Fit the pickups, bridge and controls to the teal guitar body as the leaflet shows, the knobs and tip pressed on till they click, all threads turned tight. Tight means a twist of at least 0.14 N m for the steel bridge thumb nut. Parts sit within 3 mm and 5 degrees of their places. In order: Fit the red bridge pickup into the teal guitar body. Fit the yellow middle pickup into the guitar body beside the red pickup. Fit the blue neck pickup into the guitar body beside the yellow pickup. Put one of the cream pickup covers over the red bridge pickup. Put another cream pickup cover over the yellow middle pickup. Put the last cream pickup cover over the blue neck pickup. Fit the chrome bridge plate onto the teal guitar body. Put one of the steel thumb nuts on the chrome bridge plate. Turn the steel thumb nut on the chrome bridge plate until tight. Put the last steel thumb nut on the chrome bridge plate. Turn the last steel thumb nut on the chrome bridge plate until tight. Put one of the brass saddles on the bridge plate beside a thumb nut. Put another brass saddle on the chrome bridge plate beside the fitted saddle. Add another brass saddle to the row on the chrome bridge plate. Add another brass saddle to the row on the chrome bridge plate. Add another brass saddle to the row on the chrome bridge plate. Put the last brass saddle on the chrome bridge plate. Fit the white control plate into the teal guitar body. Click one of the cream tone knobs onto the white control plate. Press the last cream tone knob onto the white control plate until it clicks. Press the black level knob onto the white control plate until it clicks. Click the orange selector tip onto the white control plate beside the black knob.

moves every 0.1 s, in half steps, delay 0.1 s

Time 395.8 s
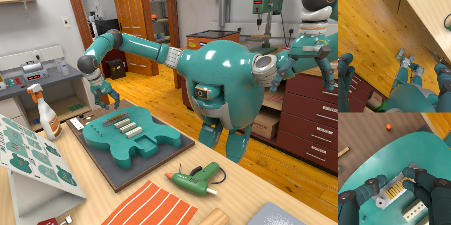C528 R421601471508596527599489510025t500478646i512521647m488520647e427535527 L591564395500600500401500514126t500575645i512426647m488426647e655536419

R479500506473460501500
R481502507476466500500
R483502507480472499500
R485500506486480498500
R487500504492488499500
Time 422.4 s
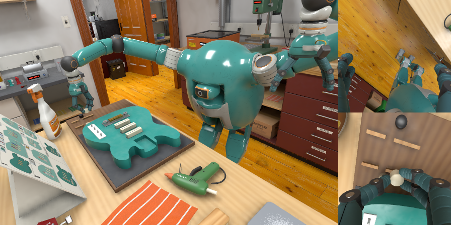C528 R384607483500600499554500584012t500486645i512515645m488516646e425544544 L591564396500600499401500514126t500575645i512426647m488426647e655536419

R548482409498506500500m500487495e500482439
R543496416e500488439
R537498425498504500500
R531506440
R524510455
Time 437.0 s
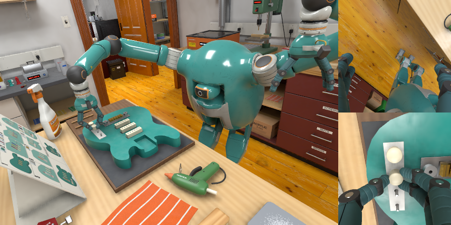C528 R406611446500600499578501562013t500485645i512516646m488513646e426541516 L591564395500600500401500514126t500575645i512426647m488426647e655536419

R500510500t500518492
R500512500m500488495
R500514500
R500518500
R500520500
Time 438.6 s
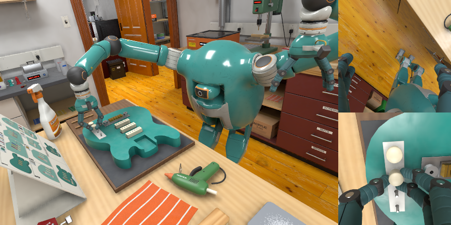C528 R406611445500600498578501562009t500486644i512516646m488508645e426541516 L591564395500600500401500514126t500575645i512426647m488426647e655536419

R500496502
hold
hold
hold
R500492500t500516492m500495498
R500482500t500515493i500483494m500496499
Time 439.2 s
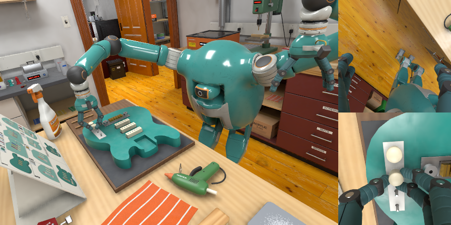C528 R406611445500600498578501562009t500486644i512516646m488508645e426541517 L591564395500600500401500514126t500575645i512426647m488426647e655536419

R500474500i500484494
R500472500t500514494
R500478500t500513494m500496498
R500486500
R500492500
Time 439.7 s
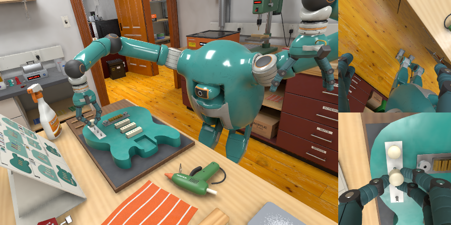C528 R406605446500600498578501562010t500486644i512517646m488509645e427539517 L591564395500600500401500514126t500575645i512426647m488426647e655536419

hold
hold
hold
R500504498m500497499
R500506498502500500500
R500508498t500512495e503496492
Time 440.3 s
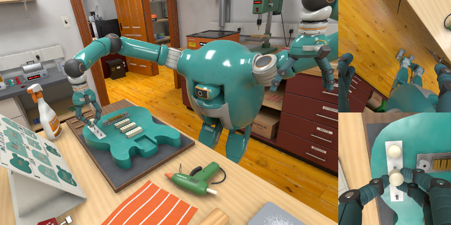C528 R406604445500600499578501562010t500486644i512517646m488509645e427539517 L591564395500600500401500514126t500575645i512426647m488426647e655536419

R500510498
R500510498
R498510502
R498510502
R500510500
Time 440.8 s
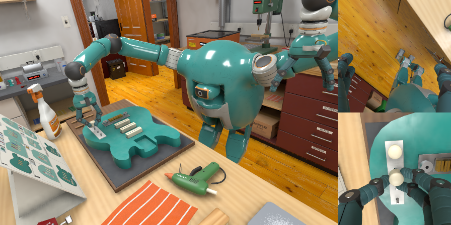C528 R406607445500600499578500562010t500486644i512517646m488509645e427539516 L591564395500600500401500514126t500575645i512426647m488426647e655536419

R500508498
R500508500
R500508500
R500508500
R500508500
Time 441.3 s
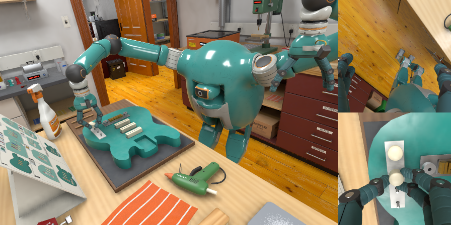C528 R406609445500600499578500562010t500486644i512517646m488509645e427540516 L591564395500600500401500514126t500575645i512426647m488426647e655536419

R500510500
R500512500
R500514500
R498500500
hold
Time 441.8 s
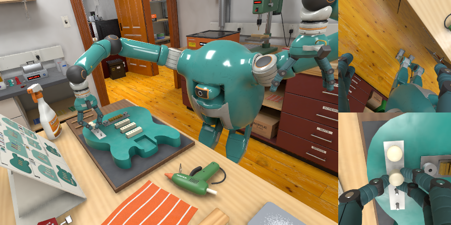C528 R406611445500600500578500562010t500486644i512516646m488509645e426540515 L591564396500600500401500514126t500575645i512426647m488426647e655536419

hold
hold
hold
hold
R500504500t500514494i500481492m500495498
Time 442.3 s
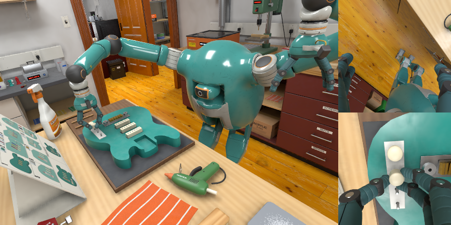C528 R406610445500600499578500562010t500486644i512517646m488509645e426540516 L591564396500600500401500514126t500575645i512426647m488426647e655536419

R500506500t500516493i500480491m500494498
R500508500i500479491m500493498
R500510498t500517493
R500510498
R500508500t500517492
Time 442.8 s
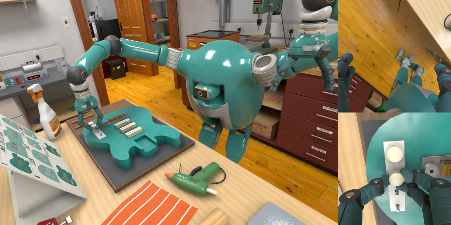C528 R406612445500600499578500562009t500486645i512517646m488509646e426541515 L591564395500600500401500514126t500575645i512426647m488426647e655536419

R500508500
R500512500
R500514500
R500518500
R498520500i500481493m500495498
R498524500
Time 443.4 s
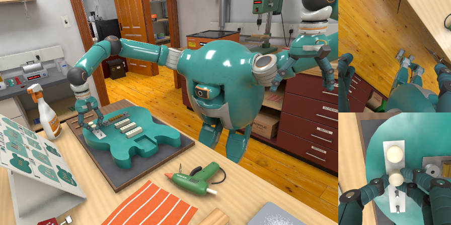C528 R406612445500600499578501562009t500486645i512516645m488508645e426541515 L591564396500600499401500514126t500575645i512426647m488426647e655536419

Ri500484495m500491495
hold
R500516500
R500508500
R498502500
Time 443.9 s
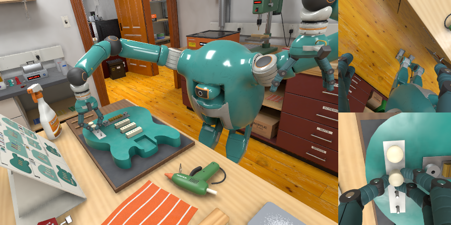C528 R406612445500600499578500562008t500487644i512517645m488507644e426542515 L591564396500600500401500514126t500575645i512426647m488426647e655536419

R500498500
R500498500
hold
Ri500482493
R500500500t500511495i500486495m500495498
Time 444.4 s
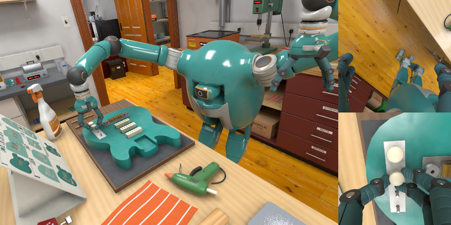C528 R406612445500600499578500562008t500487644i512517646m488507644e426541515 L591564396500600500401500514126t500575645i512426647m488426647e655536419

Rm500496498
R500498500
R500496500
hold
hold
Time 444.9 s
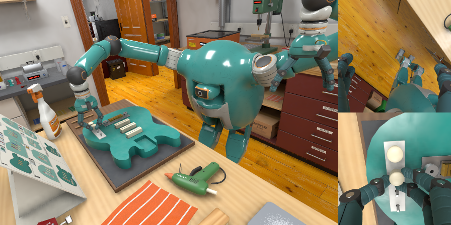C528 R406611445500600499578500562009t500487644i512517646m488508644e426541516 L591564395500600500401500514126t500575645i512426647m488426647e655536419

hold
R500492500t500510496
R500484500t500509497i500487496m500496499
R500478500
R500476498m500497499
R500480498t500509496i500488496
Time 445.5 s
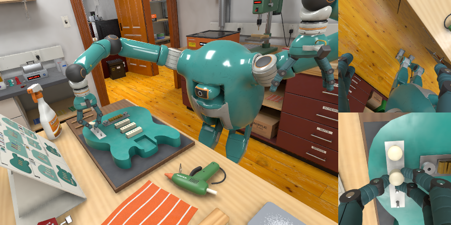C528 R406608445500600499578501562009t500486645i512517646m488508645e426540516 L591564395500600500401500514126t500575645i512426647m488426647e655536419

R500486500
R500492500
hold
R500500500
hold
hold
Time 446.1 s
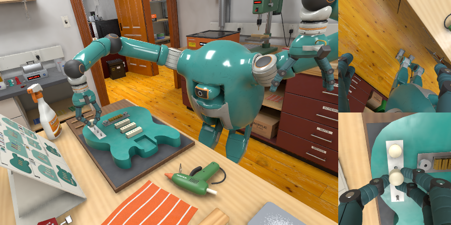C528 R406605445500600499578500562009t500486645i512517646m488508645e427539516 L591564395500600500401500514126t500575645i512426647m488426647e655536419

R500504500
R500510500
R500512502
R500510502
R500510500
R500510500
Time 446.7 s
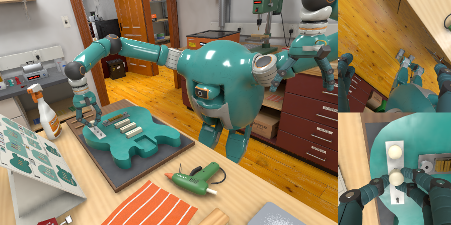C528 R406607445500600499578501562009t500486645i512517646m488508645e427540516 L591564395500600500401500514126t500575645i512426647m488426647e655536419

R500510500
R500508500
R500508500
R500508500
R500508500
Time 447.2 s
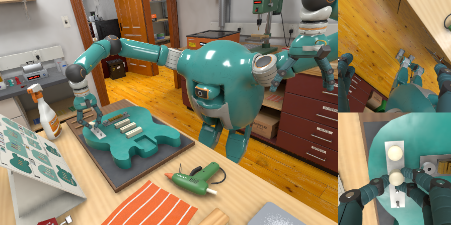C528 R406609445500600499578500562009t500486645i512517646m488508645e426541516 L591564395500600500401500514126t500575645i512426647m488426647e655536419

R500508500t500508497m500498499
R500508500
R500506500
R500504500
hold
